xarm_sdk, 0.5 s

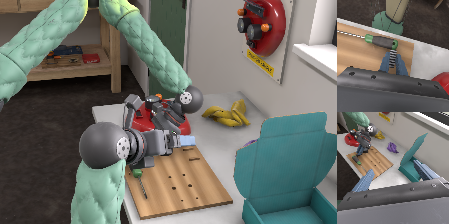R 654 8 1090, 44 79 -43, 87 -26 42, 110. L 551 378 834, -59 -30 -75, -45 89 0, 17. Camera 741 -808 1608, -9 88 -47, 99 12 4
right.set_servo_cartesian([653.7, 8.1, 1090.4, 135.8, -53.4, 111.6])
right.set_gripper_position(850)
left.set_servo_cartesian([551.2, 378.3, 834.5, -179.7, -41.7, -153.5])
left.set_gripper_position(132)

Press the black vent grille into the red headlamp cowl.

right.set_servo_cartesian([653.2, 7.8, 1090.7, 135.8, -53.4, 111.6])
left.set_servo_cartesian([539.1, 417.3, 883.0, -177.0, -42.4, -171.7])
left.set_gripper_position(3)
